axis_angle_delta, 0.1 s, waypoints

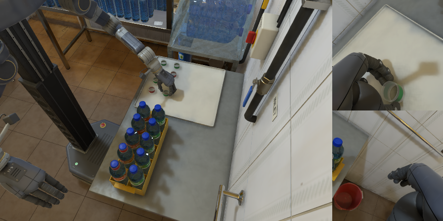R 400 -430 358, 0 0 -100, 100 0 0, 96, tips 15 -12 123, 21 106 124, 4 106 125, -13 107 122, -28 104 102. L 471 255 32, 0 0 -100, -100 3 0, 36, tips 15 -21 124, 23 -72 126, 7 -72 126, -10 -40 66, -22 -39 59. Base. Camera 790 -457 995, -23 51 -83, 92 40 -1

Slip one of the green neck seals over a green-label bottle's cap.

right position: 0.0 0.0 0.0; rotation: -0.44 -0.90 0.01 0.1
left position: 0.0 0.0 -0.3; rotation: 0.12 -0.16 -0.98 0.6; gripper: 3.3; thumb: 0.0 -0.2 -0.1; index: 0.0 0.0 0.0; middle: 0.0 -0.1 -0.1; ring: 0.0 -0.1 0.0; little: 0.0 0.0 0.0
base: 0.0 0.0 0.0
